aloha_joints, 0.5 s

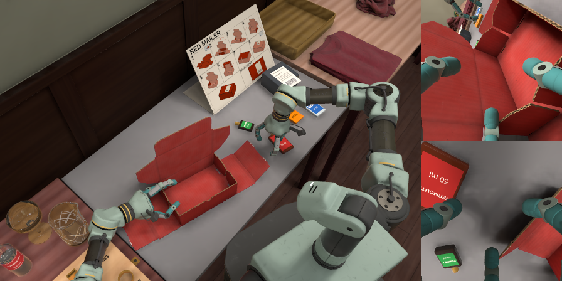R joints 92 52 -104 101 -113 86 113, 493 -281 77, 2 10 -99, 0 100 10, 72, tips 0 -44 146, 39 22 146, -38 22 147. L joints 54 54 -72 88 -45 58 128, 500 140 108, 8 -96 -25, -85 6 -52, 75, tips 0 45 146, 39 -23 147, -39 -23 146. Torso joints 330. Base. Camera -65 337 1185, 50 -32 -81, -54 -84 0
[0.938, 0.937, -1.260, 1.542, -0.784, 1.019, 2.230, 0.52, 0.000, 0.045, 0.146, 0.039, -0.023, 0.147, -0.039, -0.023, 0.146, 1.604, 0.916, -1.814, 1.769, -1.979, 1.505, 1.974, 0.51, 0.000, -0.044, 0.146, 0.039, 0.022, 0.146, -0.038, 0.022, 0.147, 0.330, 0.000, 0.000, 0.000]

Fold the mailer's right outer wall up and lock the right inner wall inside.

[0.929, 0.928, -1.268, 1.523, -0.784, 1.031, 2.229, 0.60, 0.000, 0.048, 0.147, 0.040, -0.023, 0.147, -0.057, -0.015, 0.146, 1.516, 0.883, -1.839, 1.735, -1.983, 1.379, 2.028, 0.51, 0.000, -0.044, 0.147, 0.038, 0.022, 0.146, -0.039, 0.022, 0.147, 0.330, 0.000, 0.000, 0.000]
